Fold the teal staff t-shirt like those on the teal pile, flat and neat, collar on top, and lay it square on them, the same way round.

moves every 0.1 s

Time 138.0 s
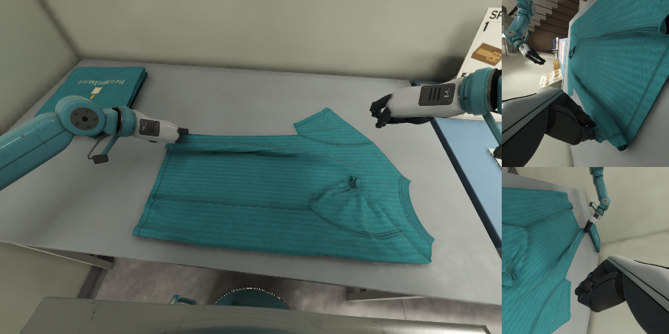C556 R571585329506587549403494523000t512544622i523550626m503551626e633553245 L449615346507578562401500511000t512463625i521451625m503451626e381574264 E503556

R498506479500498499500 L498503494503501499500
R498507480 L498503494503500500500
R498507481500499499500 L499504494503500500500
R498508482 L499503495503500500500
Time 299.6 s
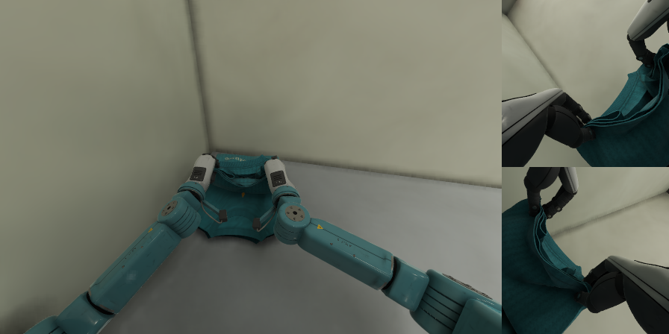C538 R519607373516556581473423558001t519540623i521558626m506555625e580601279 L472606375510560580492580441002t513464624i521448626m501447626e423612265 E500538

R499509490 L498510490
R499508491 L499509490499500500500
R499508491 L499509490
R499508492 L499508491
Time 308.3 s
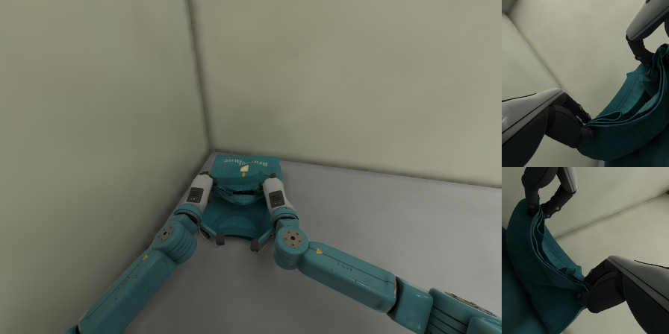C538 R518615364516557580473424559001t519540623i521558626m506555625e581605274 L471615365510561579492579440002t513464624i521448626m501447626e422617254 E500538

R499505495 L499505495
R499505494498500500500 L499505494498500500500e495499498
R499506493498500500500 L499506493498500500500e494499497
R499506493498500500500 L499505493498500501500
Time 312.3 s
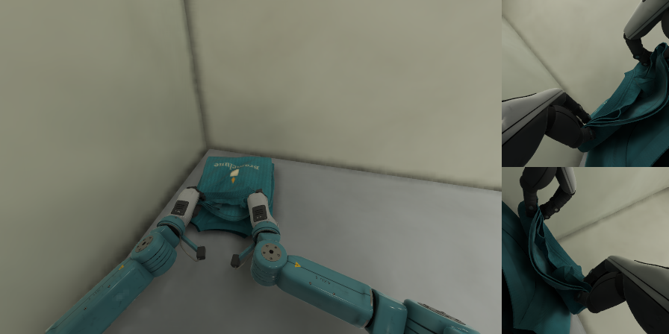C538 R507625357518566573476431568001t519540623i521558626m506555625e571609272 L461625360511570571489571431002t513464624i521448626m501447626e410614250 E500538

R489500505 L489500508 B495485506
R490500505500501501500 L490499507500501500500 B495485506
R490501505 L490500507500501500500 B494485505
R490500505499501500500 L490500507500501500500 B494485505
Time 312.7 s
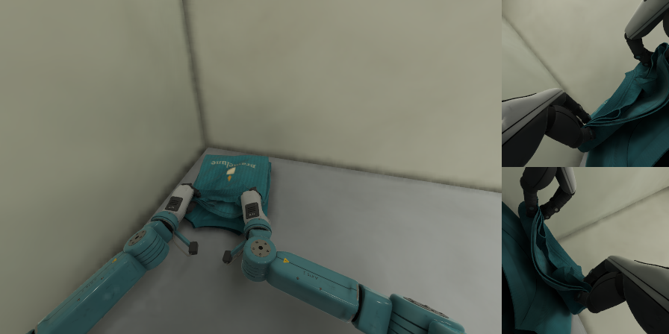C538 R503625359518566573477431568001t519540623i521558626m506555625e566609273 L457625362512570570488572431002t513464624i521448626m501447626e408612252 E500538

R491499505 L491500506500501500500 B495486505
R491500505500501500500 L491500506 B496487505
R491500505 L491500506500501500500 B496488505
R492499504500501500500 L492500505 B496488504
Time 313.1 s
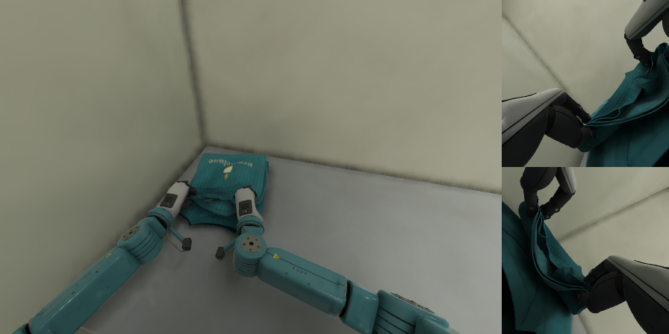C538 R500625361519566572478431569001t519540623i521558626m506555625e561608275 L454625365513570570487572431002t513464624i521448626m501447626e405611253 E500538

R494500503500501500500 L494500505 B496489504
R494500503500501500500 L495500505500501500500 B497491503
R495500503 L495500504 B497493503
R495500502 L495500502 B498494502
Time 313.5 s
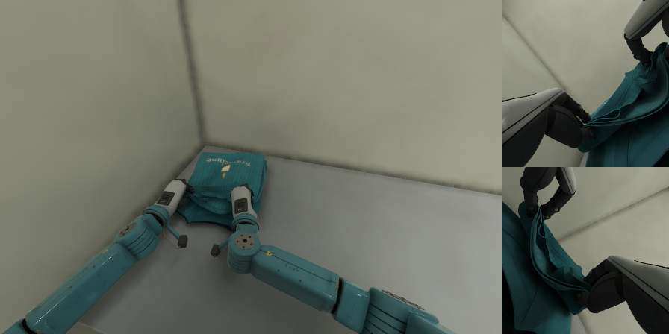C538 R497625362520566572479431569001t519540623i521558626m506555625e558607276 L451625367514570570486572432002t513464624i521448626m501447626e404609254 E500538

R497500501 L497500501 B498495502
L498500501
R499500501 L499500501
hold
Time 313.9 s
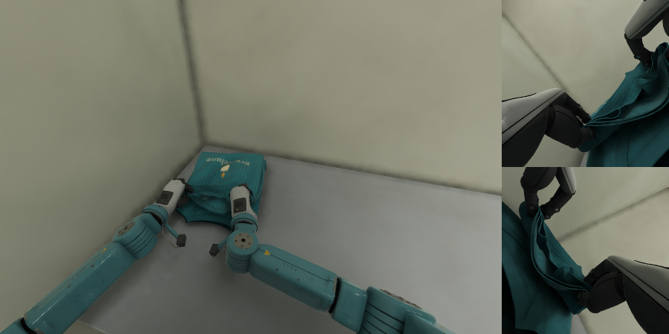C538 R496625363520566572479431569001t519540623i521558626m506555625e557607276 L450625368514570570486572432002t513464624i521448626m501447626e404609255 E500538

R500500500500501500500
hold
hold
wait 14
R499501500 L500501501
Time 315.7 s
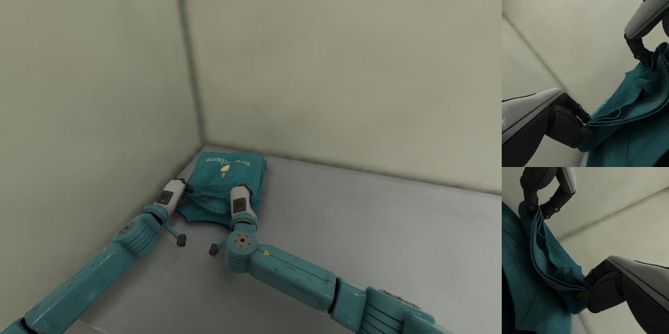C538 R496625363521566572479431570001t519540623i521558626m506555625e557607276 L450625368514570570486572432002t513464624i521448626m501447626e404609255 E500538

R499502500 L499502501
R498503499 L499503501
R498503499 L499504501
R498504499 L499504502
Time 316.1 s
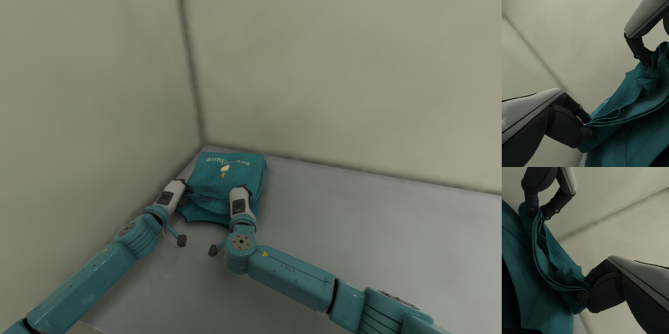C538 R496626362521566572479431569001t519540623i521558626m506555625e556607276 L450626368514570570486572432002t513464624i521448626m501447626e404609255 E500538

R498504499 L498504502
R497504499 L498504502
R497504499m499488494 L498505502
R498504499 L499504503
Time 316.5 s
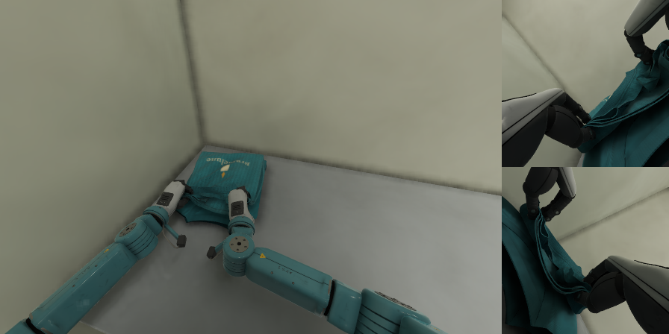C538 R495628362521566572479431570001t519540623i521558626m505554625e555607275 L449628369514570570486572432002t513464624i521448626m501447626e405610255 E500538

R498504499 L499504503
R498503499t501532483 L499503502
R498503500 L499503501
R499502500m501488494 L499503501
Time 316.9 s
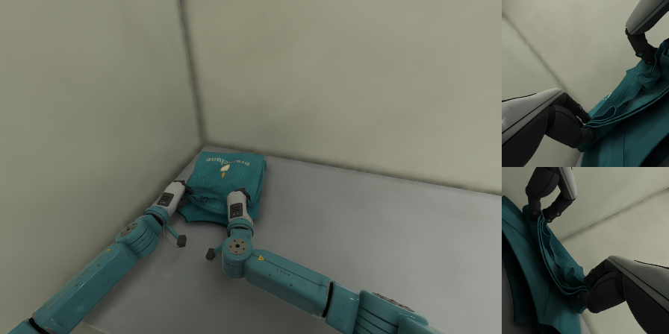C538 R494629362521566572479431569001t519540623i521558626m504554625e554608275 L449629370514570570486572432002t513464624i521448626m501447626e406610255 E500538

hold
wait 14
Lm504514493
Rt500523489i499481492m501494496 Lt505471488i498517492m504508495
Rt498504497i500496497m501505499 Lt503491496i500500498m503497498
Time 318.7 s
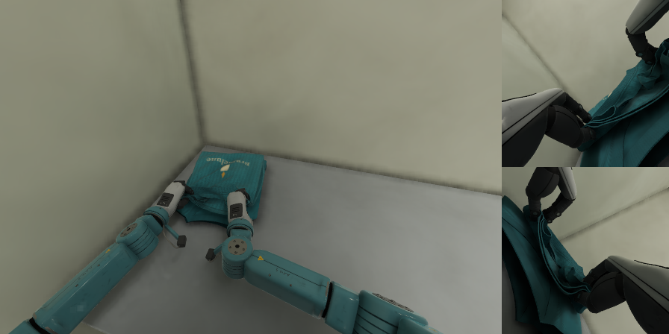C538 R494629362521566572479431569001t519540623i521558626m504555625e554608275 L449629370514570570486572432003t514464624i524448626m502445626e406610255 E500538

Rt496488501i500508499m500513500 Lt502508500i499484501m502487500
Rt496485501i500511499m500513500 Lt500511500i497484499m501487499
Rt497484501i500512500m500511500 Lt500513501i497486499m501488500
Rt499492500i500505500m500504500 Lt500508500i499494499m501495500
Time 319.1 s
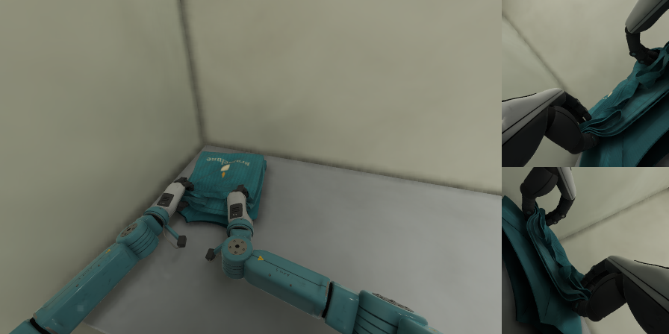C538 R494629362521566572479431570028t515526624i521569625m504569625e554608275 L449630370514570570486572432028t515474624i521431625m504431625e406610255 E500538

Rt500498500 Lt500502500i500499500m500499500
Ri500499501 Lm500501500
Rt501505500 Lt500499500i500499500
Rt501511498i500496499m500498499 Lt501494499i500501500m500501500
Rt501517496i499492497m500495499 Lt501489498i500504499m500503499
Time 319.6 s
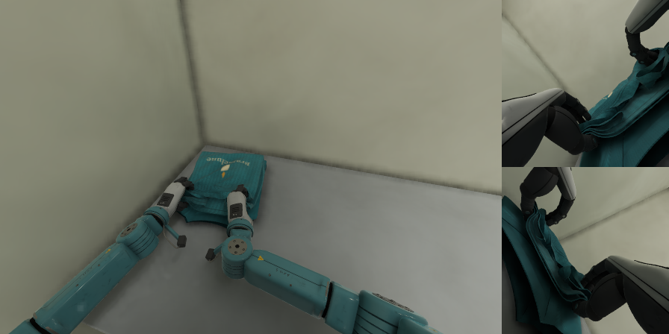C538 R494629362521566572479431570024t516529624i521568625m504569625e554608275 L449630370514570570486572432028t515474624i521430625m504431625e406610255 E500538

Rt501510497i499494498m500496499 Lt501487497i500507499m500504499
Rt500502500i500499500m500499500 Lt500491498
Rt500496502i500502501 Lt500498500i500502500
Rt499494502i500503501m500501501 Lt500502501i500499500
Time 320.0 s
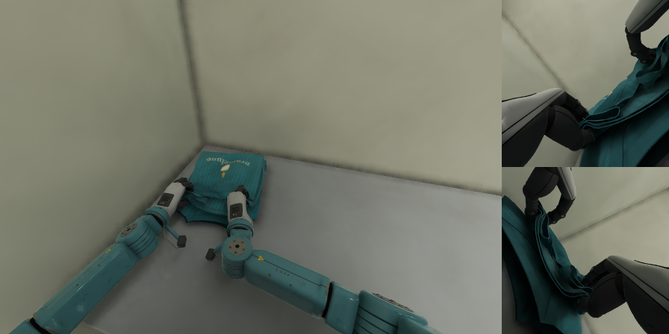C538 R494629362521566572479431570015t516535623i521564624m504566624e554608275 L449630370514570570486572432014t516464622i521436624m504435624e406610255 E500538

Lt500503501
Rt500497501 Lt500503501m500500501
Rt500498501i500501501 Lt499503501i500499501
Rt500498501
Lt500502501
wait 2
Lm500501500
hold
R500499498 L500499498
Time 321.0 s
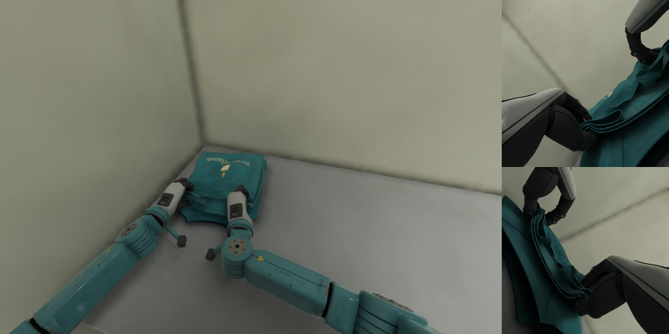C538 R494629362521566572479431570020t515531624i521566625m504566625e554608275 L449630370514570570486572432019t515469624i521434625m504435625e406610255 E500538

R499498494499500500500 L499498494499499500500
R499498492498500500500 L499498492498498500500
R499498492498500500500 L499498491498497500500
R499498492498500500500 L500498492498498501500
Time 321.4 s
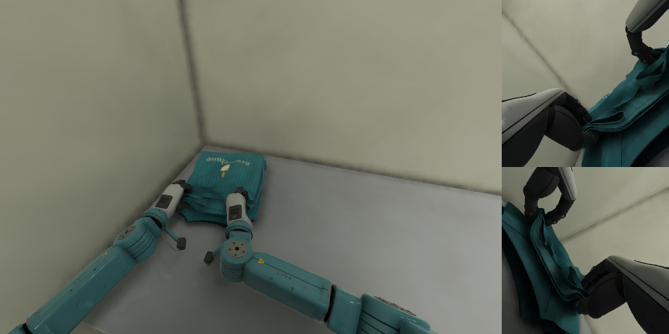C538 R494629358521568570479433571020t515531624i521566625m504566625e554609274 L448629367512571569489570429019t515469624i521434625m504435625e405610253 E500538

R498498492498500501500 L499497492498498501500
R498498492498500501500 L498497492498498500500
R499498492498500500500 L499498492498498500500
R499498492498500500500 L500498492498498500500
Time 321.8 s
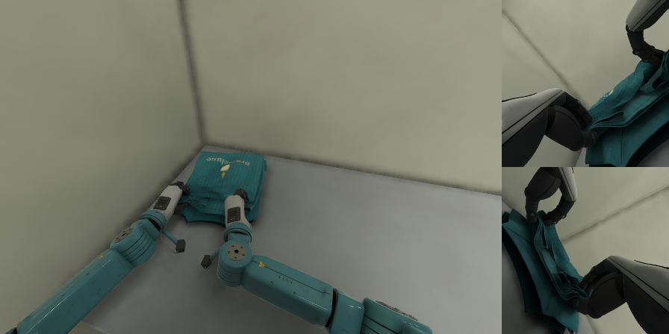C538 R493628355520570568479435573020t515531624i521566625m504566625e555610273 L448628363509574567490568427019t515469624i521434625m504435625e403610251 E500538

R499497492 L499498492499497500500
R499498494499500500500 L499498494499498500500
hold
Rt500494500i501502500m500502500
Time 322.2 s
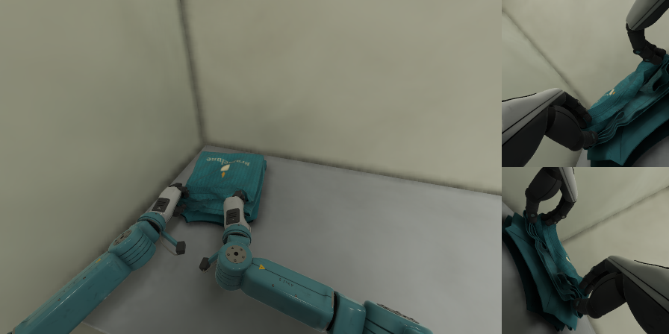C538 R492627353520571567480436574020t515531624i521566625m504566625e555610272 L448627361508574566492567426019t515469624i521434625m504435625e402610250 E500538

hold
Ri500502500 Lt500505500i500498500m500497500
Lt500506500i500497500m500496500
hold
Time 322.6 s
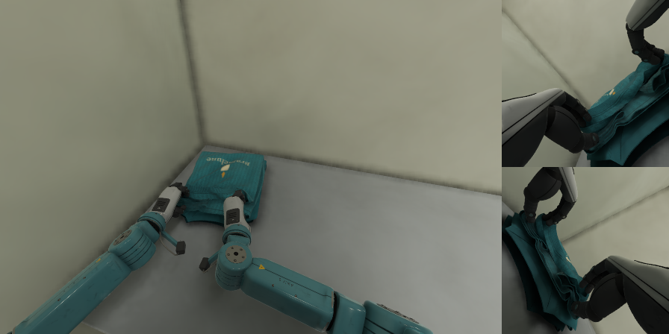C538 R492627353520571567480436574028t515525624i521568625m504568625e555610272 L448627361508574566492567426026t515473624i521432625m504432625e402610250 E500538

Li500499500
hold
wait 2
R500497500499500502500t500498500i500502500m500502500 L500498500499499501500t500502500i500498500m500498500
R501495501497499505500t500493500i500507500m500508500 L501495500497498501500t500507500i500493500m500493500
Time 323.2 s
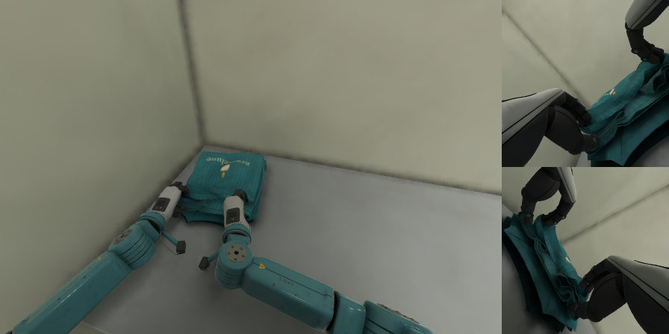C538 R492626353518572567481436575030t515524624i521569625m504569625e555610272 L448627361507575566492566425030t515476624i521431625m504430625e402610250 E500538

R502494501496498507500t500488500i500512500m500513500 L501493501496498500500t500513500i500488500m500488500
R501493501496497507500t500484500i500516500m500516500 L502492501495498500500t500516500i500484500m500484500
R501492501496497508500t500483500i500517500m500516500e510498504 L502492501494497501500t500517500i500483500m500483500
R501491502495496508500 L502492501494496501500
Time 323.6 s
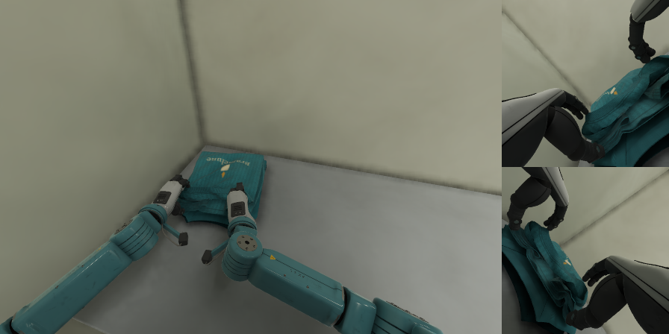C538 R493624353508578562484439578067t515506624i521589626m504588625e559610272 L448624361504580560495560420068t515494625i521411626m504411625e401607254 E500538

R502491502494496509500 L503492501494496500500
R502491502494496510500 L503491502493497500500e500492514
R501492503494497509500 L503491502493497500500e501491516
R501492504493497506500 L503492502492496500500
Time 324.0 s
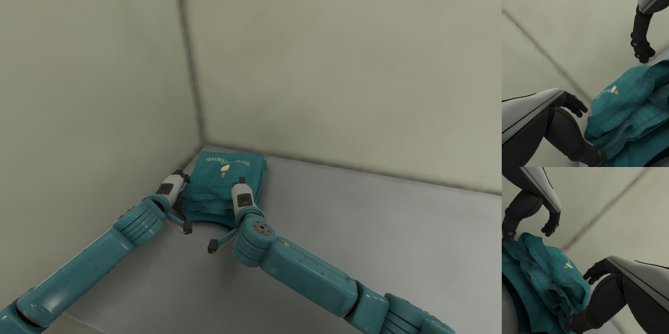C538 R492620354494583555488445582074t515502624i521592626m504591625e563609274 L449621362501585552499552415075t515498624i521408625m504408625e401605260 E500538

R501492505491498502500 L504492504491496500500
R501492506489499500500 L505492505490496500500
R501492508488499499500 L505493507489496500500
R501493509488498498500 L506493508490496499500
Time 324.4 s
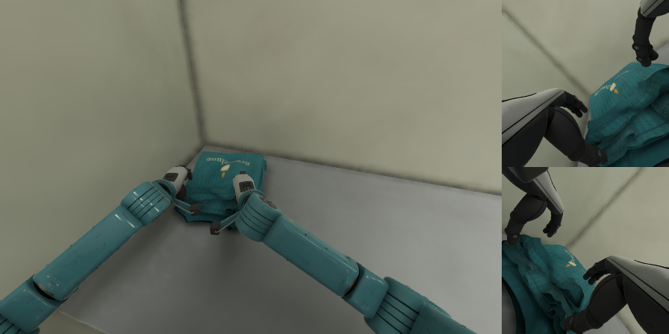C538 R493618356493590543486456589074t515502624i521592626m504591625e562605278 L451618363499591541504541409075t515498624i521408625m504408625e405602268 E500538

R501493510489498498500 L506493509490496499500
R501493510490499498500 L506493510490496500500
R501494510490499498500 L506494511491497500500
R501494511490499498500 L507495511492497499500
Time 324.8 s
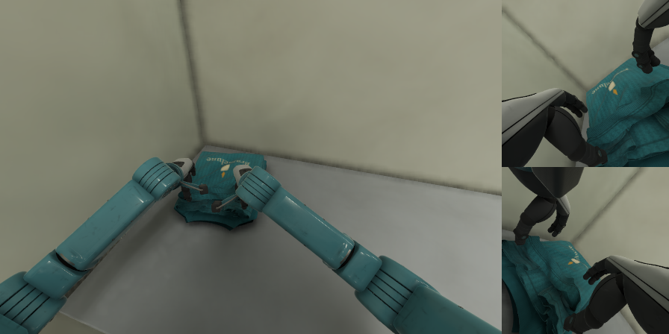C538 R493615360495596528483471594074t515502624i521592626m504591625e558599284 L453615367498596527509527404075t515498624i521408625m504408625e412598277 E500538

R501496511491499499500 L506496510492497499500
R501496510492499499500 L506496509493497500500
R501497508493499499500 L505496509494497500500
R501497507495500499500 L504497507495498500500
